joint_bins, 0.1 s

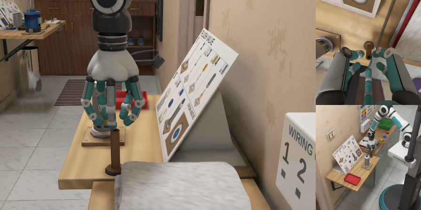R joints -3 51 108 0 21 118, 540 26 869, 0 0 -100, -42 -91 0, 44, tips 0 -30 147, 28 -9 146, 18 24 146, -17 25 147, -29 -9 146. Torso joints 823. Camera 758 -690 1157, -16 93 -33, 98 17 2

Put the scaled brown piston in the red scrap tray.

128 128 128 128 128 128 71 128 128 128 128 128 128 128 128 128 128 128 128 128 128 128 128
